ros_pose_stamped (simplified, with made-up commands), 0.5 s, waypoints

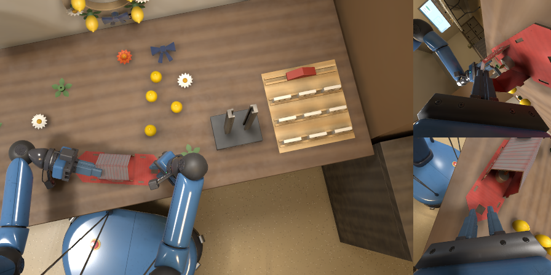R 399 -125 44, -5 52 -85, 61 69 39, 26. L 364 47 84, -7 -98 -20, 73 8 -68, 1. Base. Camera 313 -299 1410, 15 3 -99, 16 -99 -1
right_pose: {position: {x: 0.3991, y: -0.1251, z: 0.0438}, orientation: {x: -0.305, y: -0.912, z: -0.250, w: 0.111}}
right_gripper: {position: 0.0258}
left_pose: {position: {x: 0.3643, y: 0.0469, z: 0.0841}, orientation: {x: 0.330, y: 0.701, z: -0.591, w: 0.225}}
left_gripper: {position: 0.0013}
base: {forward: 0.0000, left: 0.0000, turn_left: 0.000}

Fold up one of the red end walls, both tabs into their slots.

right_pose: {position: {x: 0.4009, y: -0.1456, z: 0.0432}, orientation: {x: -0.035, y: -0.986, z: -0.161, w: -0.030}}
left_pose: {position: {x: 0.3645, y: 0.0469, z: 0.0829}, orientation: {x: 0.331, y: 0.702, z: -0.589, w: 0.226}}
left_gripper: {position: 0.0030}
base: {forward: 0.0001, left: 0.0000, turn_left: 0.000}
